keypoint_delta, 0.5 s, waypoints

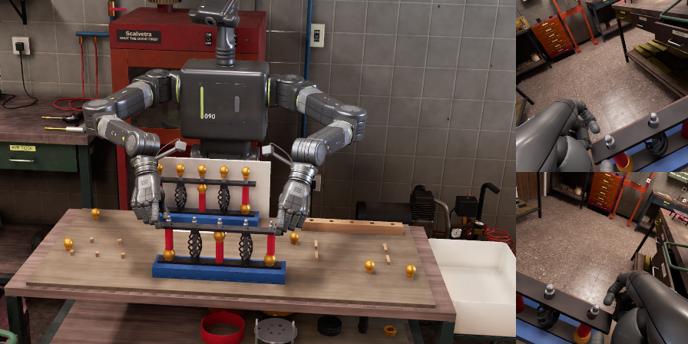R -220 732 1533, 31 95 -6, -8 -4 -100, 23, tips 17 21 107, 17 73 108, 6 44 71, -10 41 61, -22 40 56. L 65 731 1511, -29 96 -1, 8 3 100, 23, tips 17 -20 107, 17 -73 108, 6 -43 72, -10 -41 61, -21 -39 56. Base. Camera 1755, 1 35 94, 100 -3 0

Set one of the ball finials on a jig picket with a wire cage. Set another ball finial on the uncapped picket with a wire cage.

R500479501499501504499500495t501500500i499500500m500500503r500500504l501499503 L501480500498500497498500506t500499499i500501500m500500503r500500505l500501503 B500501500
